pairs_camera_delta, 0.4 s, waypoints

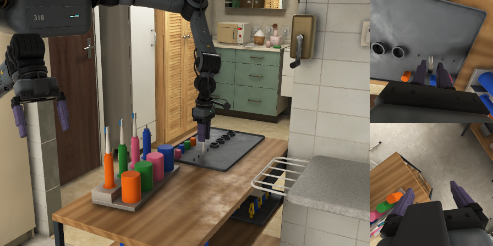R -341 14 1066, 24 97 -10, -80 14 -58, 94. L 73 55 1692, -1 96 29, -48 25 -84, 28. Camera 619, 1 -96 -29

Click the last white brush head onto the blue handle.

R: position x=+0 y=+0 z=+0 | L: position x=+0 y=+2 z=+1 grip=-28
